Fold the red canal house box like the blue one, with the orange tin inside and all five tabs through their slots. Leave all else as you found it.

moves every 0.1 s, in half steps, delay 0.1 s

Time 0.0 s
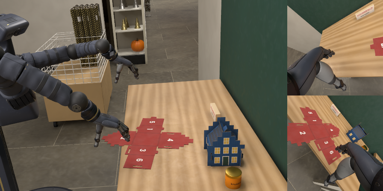C523 R456659518500600500593500537096t515488623i521606624m504606625r487607622l472604602e373562494 L468645649500600500407500463096t515512623i521394624m504394625r487393622l472396602e393616700

hold
R500496500 L500496500
R500488500e500490500 L500490500e500490500
R500478500e500478500 L500478500e500478500
R500468500e502466499 L498468501e500468500
R498460501e500460500 L498460501e500460500
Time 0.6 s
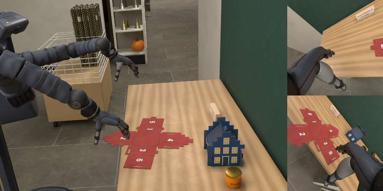C523 R456654518500600500593500537096t515488623i521606624m504606625r487607622l472604602e373558494 L468640649500600500407500463096t515512623i521394624m504394625r487393622l472396602e393612700

R498450501e496456501 L500450500e500454500
R498448501e494456502 L500448500e500454500
R500452500e496456501 L500450500e500454500
R500456500e500458500 L500456500e500458500
R500458500e500458500 L500458500e500458500
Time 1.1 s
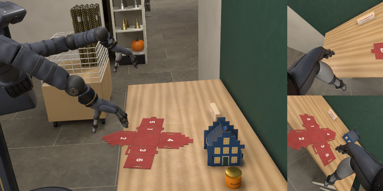C523 R456643518500600500593500537096t515488623i521606624m504606625r487607622l472604602e372548494 L468629649500600500407500463096t515512623i521394624m504394625r487393622l472396602e393602700

R500460500e502460499 L500462500e500460500
R500460500e502460499 L500460500e500458500
R500458500e500458500 L498458501e500458500
R500460500e502458499 L498458501e500460500
R500458500e502458499 L501458502e500458500
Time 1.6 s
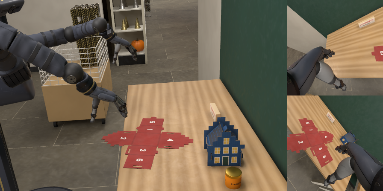C523 R456631518500600500593500537096t515488623i521606624m504606625r487607622l472604602e372537494 L468617649500600500407500463096t515512623i521394624m504394625r487393622l472396602e393590699

R500458500e500458500 L501458502e500456500
R500456500e498458501 L500458500e500458500
R498458501e500458500 L500458500e500460500
R501456502e500458500 L500456500e500458500
R501460502e502460499 L500460500e500458500
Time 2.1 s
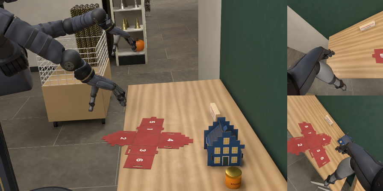C523 R456620518500600500593500537096t515488623i521606624m504606625r487607622l472604602e372526494 L468606649500600500407500463096t515512623i521394624m504394625r487393622l472396602e393579700

R500462500e502460499 L500462500e500460500
R498460501e500458500 L500458500e500460500
R500458500e500458500 L498456501e500458500
R500462500e502460499 L498462501e500460500
R500470500e508462497 L498472501e499466503
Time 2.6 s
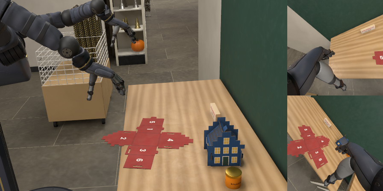C523 R456608518500600500593500537096t515488623i521606624m504606625r487607622l472604602e373512494 L468594649500600500407500463096t515512623i521394624m504394625r487393622l472396602e393566700

R498482501e506474498 L500484500e499478503
hold
R500500500 L500500500
hold
hold
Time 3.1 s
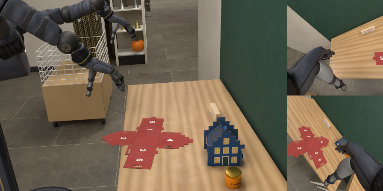C523 R456606518500600500593500537096t515488623i521606624m504606625r487607622l472604602e373509494 L468592649500600500407500463096t515512623i521394624m504394625r487393622l472396602e393563700

hold
B503500497
B511500491
B522500482
B533499472
R509504501 L511506501 B543499463
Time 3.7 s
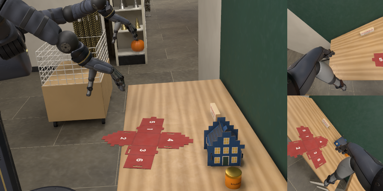C523 R457605516500600500594500535096t515488623i521606624m504606625r487607622l472604602e375509494 L472591647501600500406501465096t515512623i521394624m504394625r487393622l472396602e400563700

B551498457
R503502497 B558498452
L501500497 B563497448
B566497445
B567496444
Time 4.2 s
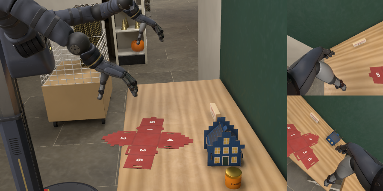C523 R469606504500600500598500519096t515488623i521606624m504606625r487607622l472604602e384509496 L506592631500600500402500481096t515512623i521394624m504394625r487393622l472396602e442563695

B567496445
B564497448
B559497453
R496498501 B553498456
B546498463
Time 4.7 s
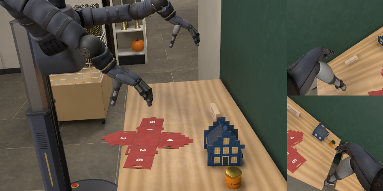C523 R482606487500600500600500499096t515488623i521606624m504606625r487607622l472604602e395509497 L543592604500600500400500501096t515512623i521394624m504394625r487393622l472396602e493563679

B536499471
B526499479
L495496504 B515499488
R495496504
hold
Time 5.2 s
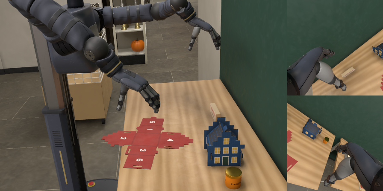C523 R487606478500600500599500489096t515488623i521606624m504606625r487607622l472604602e401509496 L559592587500600500401500511096t515512623i521394624m504394625r487393622l472396602e517563668

L493496504
hold
hold
hold
hold
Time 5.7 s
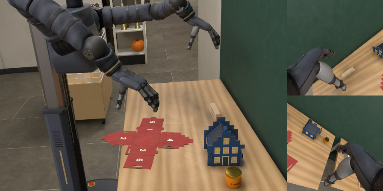C523 R486606478500600500599500489096t515488623i521606624m504606625r487607622l472604602e401509496 L558592588500600500401500511096t515512623i521394624m504394625r487393622l472396602e516563668

hold
B500500500
Ri499500500m500496500
Ri497500500m500476497r500484501l500495502
Ri496500500m501449480r500456492l502471507
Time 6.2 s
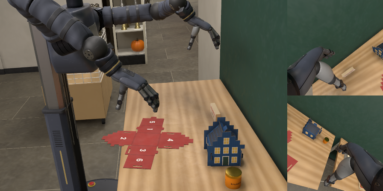C523 R486606478500600500599500489096t515488623i521606624m504606625r487607622l472604602e401509496 L558592588500600500401500511096t515512623i521394624m504394625r487393622l472396602e516563668

Ri495500500m502445456r502438465l506442491
Rm502466457r503452448l507442463
Rm501488473r502479458l505467455
Rl501493467
Rm500499495r500500495l500500489
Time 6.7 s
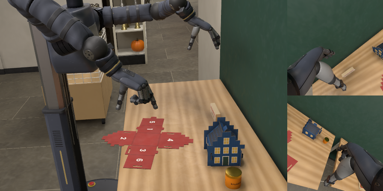C523 R486606478500600500599500489072t515488623i515605624m506544579r490540572l479538568e401509496 L558592588500600500401500511096t515512623i521394624m504394625r487393622l472396602e516563668

Rr500500498l501500498
Rr500500498l501500498
Rr500500498l500501497 Li498500500m500512501r500507501l500501500
Rr500500498l500500498 Li496500500m500543488r500533498l502518507
Rr500500498l500500499 Li495500500m501558464r502561474l505549500
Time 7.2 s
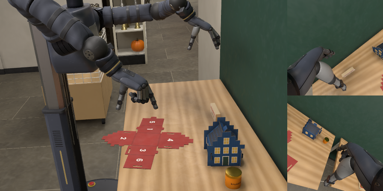C523 R486606478500600500599500489072t515488623i515605624m506544575r490540568l479539561e401509496 L558592588500600500401500511096t515512623i521394624m504396626r487395622l472396602e516563668

Lm502544455r502555453l507562474
Li498500500m502520466r504531452l505544455
Lm501505485r502507473l503515461
Rr500501500 Lm500502493l501500480
Lm500500495r500500495
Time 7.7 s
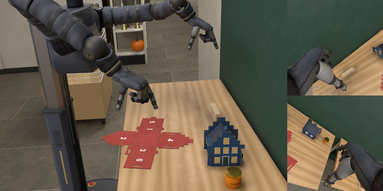C523 R486606478500600500599500489072t515488623i515605624m506544575r490540566l479539560e401509496 L558592588500600500401500511072t515512623i516395624m506456579r490460571l478461565e516563668

Lr500499495l501500496
Ll500500498
hold
hold
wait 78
Re508494504
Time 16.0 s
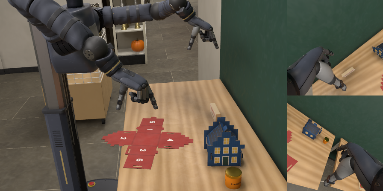C523 R486606478500600500599500489072t515488623i515605624m506544575r490540566l479539560e401509496 L558592588500600500401500511072t515512623i515395624m506456574r490459566l479461560e516563668

Re513486508
Re518484511
Re516486509
Re516488509
Re516488509
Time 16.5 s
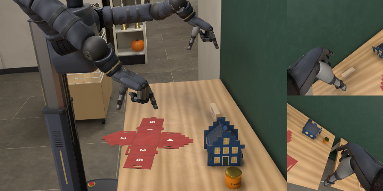C523 R486606478500600500599500489072t515488623i515605624m506544575r490540566l479539560e405506498 L558592588500600500401500511072t515512623i515395624m506456574r490459566l479461560e516563668

R507498496499500496500t500505502i500490502 L497506503t500495501i500505501
R528496484499500485500t500512502 L491522510496502501500t500488501i500511501
R551492470500500475500t500511501i500491501 L482544517494504502500t500488501i500512501
R569490455497500465500t500507501i500494501m500500499r500500499 L472564524492506503500t500489499i500514494
R586490441495504460500t500498500i500500499 L467578528490508501500t500490493i500513487
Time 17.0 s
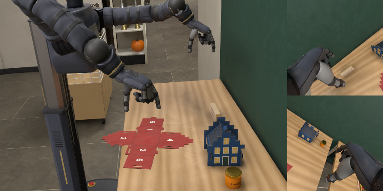C523 R494604474513599500599487489055t515499625i515595626m506544575r490540566l479539560e403514491 L555598590499600497401500513054t515500624i516407625m506456574r490459566l479461560e516570675

R598492427493510454500t500504500i500495500 L465586533490508501500t500487485i500513483
R606496413490518453500t500515501i500485501m500500497r500500498l500501498 L465588533491508503500t501489484i501508488e480554564
R607510404490526457500t500501499i500501500m500500501r500500501l501500500 L465588533489508504500t500496491i500503495e475550563
R603526404490532463500m500500501r500500501l500500501 L465588533489510504500t500499498i500499500
R594548415492534475500e560634460 L467584532491508503500t500494498i501504499m500500498r500500499l500500499
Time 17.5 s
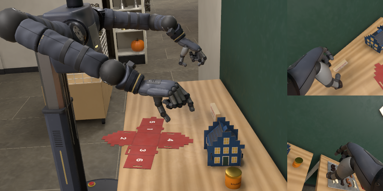C523 R522604451549586488583449478046t515505625i515588626m506544573r490540566l479539559e409546474 L545622598497599487402500520031t516486609i516423608m506456574r490459566l479461560e510585692

R586564429494536487500 L469578532491508503500t500496498i500501500m500501500r499500500l501500500
R568580452500534500500 L471570527491508503500t500496499i501505499m500500499r500500499l500500499
R554588473505528509500e557638506 L474564524492506503500t500501499i499499500m500500501r500500501l500500501
R554586492507522515500e571612516 L474560524494506502500i500499500
R563596519510516522500 L473566526492506503500t500501499
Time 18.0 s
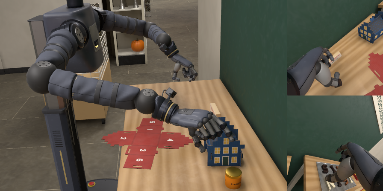C523 R540621437548584474572446458054t515499624i515594625m506544574r490540566l478539560e422577471 L538639605494598481404499527025t516481607i517426607m506456574r490460565l479461559e502594701

R567614547514512529500 L472576529491506503500e461528541
R564610571517506532500 L475576525491508503500e464526536
R559600586520498533500 L482566521490506501500e467524528
R548582591519492532500 L487552513492504501500
R540566592515488526500 L495540504494504502500
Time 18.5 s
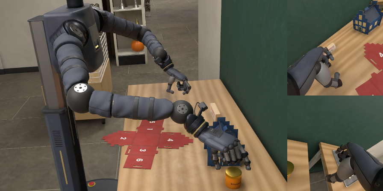C523 R556649451522596484580472446054t515499624i515594625m506544574r490540566l478539560e446597481 L531658611490596473405500533027t516482606i516424607m506456574r490460566l479461560e493601710

R533552584514488523500 L498524501
R526540576513488519500 L500508500
R520530565511488515500
R516522554508490512500
R508512531504494507500
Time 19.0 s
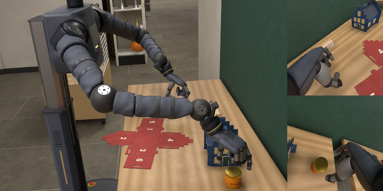C523 R563663473503600498589496454054t515499624i515594625m506544574r490540566l478539560e460603490 L531664611489595471406500534027t516482606i516424607m506456574r490460566l479461560e491603711

hold
hold
R499500498
R500502500t500504500i500496500
R500520500t500506497i500495497
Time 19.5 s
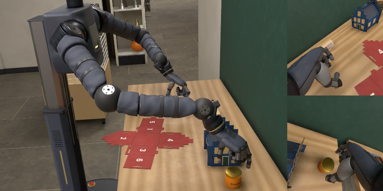C523 R564665477500600500590500456054t515499624i515594625m506544574r490540566l478539560e463603492 L531664611489595471406500534027t516482606i516424607m506456574r490460566l479461560e491603711

R500540500t500506496i500495496
R500550500t500506493i500495492
R500550500t500504494i500495492
R498542501t500505491i500496492
R498530501t500505491i500496492
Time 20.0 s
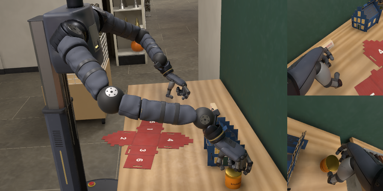C523 R564674477500600500590500456040t516509618i515584617m506544574r490540566l478539560e464607495 L531664611489595471406500534027t516482606i516424607m506456574r490460566l479461560e491603711

R500516500t500505492i500496493
Rt500505495i500495495
Rt499502501i500498501
Rt500506501i501493501m500500498r500500498l501500498
Rt500511500i501487499m500500497r500500497l501500497
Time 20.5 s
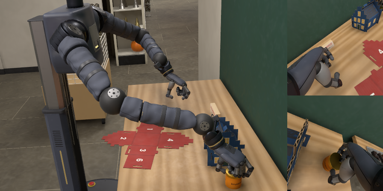C523 R564679477500600500590500456033t515514609i515580610m506544574r490540566l478539560e465608497 L531664611489595471406500534027t516482606i516424607m506456574r490460566l479461560e491603711

Rt501513498i502486497m500500497
Rt501513498m500500497r500500497l501500497
Rm500500497r500500497
R500498500m500500497l501500498
R492484501m500500497r500500497l500500498
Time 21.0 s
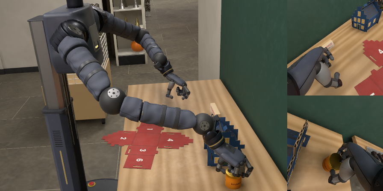C523 R564678477500600500590500456031t515515610i515579610m506544569r490540562l479539556e465608497 L531664611489595471406500534027t516482606i516424607m506456574r490460566l479461560e491603711

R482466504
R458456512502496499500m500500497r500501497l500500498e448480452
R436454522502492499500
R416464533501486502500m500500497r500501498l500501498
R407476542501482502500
